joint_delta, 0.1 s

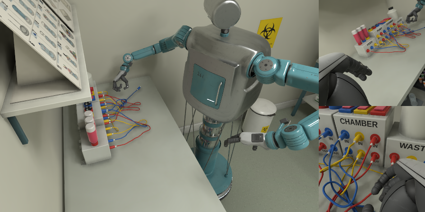R joints -33 50 33 87 99 -51 -2, 317 -521 79, 12 62 -77, 90 -39 -17, 11, tips 17 29 106, 17 66 108, 6 43 74. L joints 55 105 -70 122 142 -48 -56, 292 327 249, -18 -34 -93, -64 75 -15, 96, tips 15 12 123, 21 -106 124, 4 -106 125. Torso joints 371. Base. Camera 954 572 978, -51 -58 -64, -75 66 0

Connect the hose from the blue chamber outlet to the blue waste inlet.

R561533468411577345265499t500500500i500500500m500500500 L500499500500500500500500 B500500500
